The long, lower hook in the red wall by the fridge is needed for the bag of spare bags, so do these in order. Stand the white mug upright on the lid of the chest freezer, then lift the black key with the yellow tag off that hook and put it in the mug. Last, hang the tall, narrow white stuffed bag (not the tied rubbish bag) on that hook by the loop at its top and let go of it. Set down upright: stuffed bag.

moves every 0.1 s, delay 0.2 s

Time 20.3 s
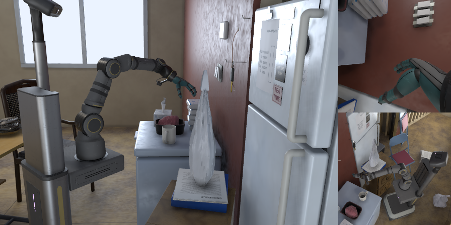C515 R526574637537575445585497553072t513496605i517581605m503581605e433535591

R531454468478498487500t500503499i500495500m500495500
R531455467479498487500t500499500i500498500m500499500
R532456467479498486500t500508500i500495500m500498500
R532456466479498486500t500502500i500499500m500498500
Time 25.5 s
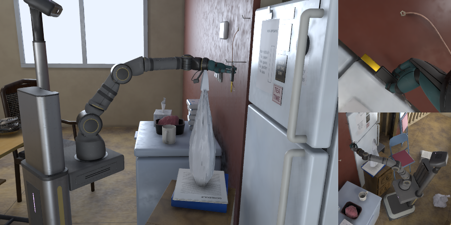C515 R571538586559509420580500560015t513524605i517552605m504552605e447541585

Rt500504499i500497499m500499499
Rt501513496i500493497m500497498
Rt502521492i500489495m500495497
Rt502523491i499487494m500494497
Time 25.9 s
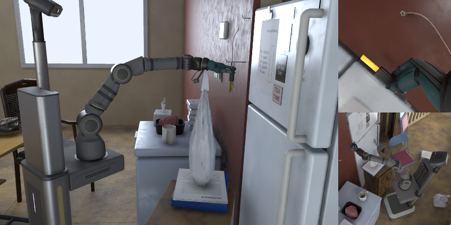C515 R571538586559509420580500560010t513525605i517547606m504548606e447541586

Rt502523491i499486494m500493497
hold
Rt502522491
hold
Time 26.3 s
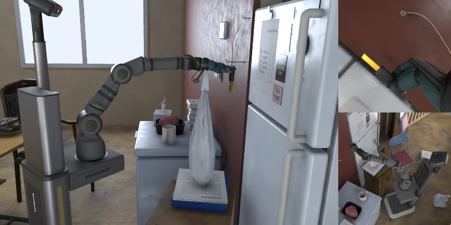C515 R571538586559509420580500560007t513528604i517547605m503548605e447541585

hold
R498496500
R495493500
R490492499
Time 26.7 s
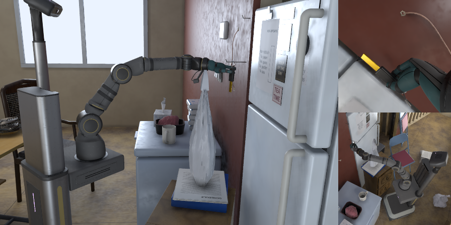C515 R571538586559509420580500560007t513528604i519547605m503548605e447541585

R487493499
R485493499
R485492499
R485491500
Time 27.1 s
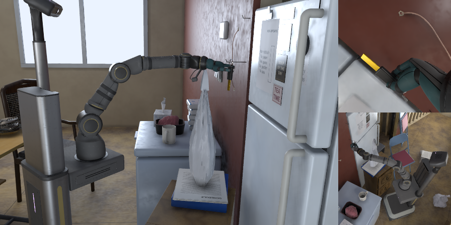C515 R568536585559509420580500560007t513528604i519547605m503548605e445539585

R483490501
R477491502
R470493504
R465501512501499500500
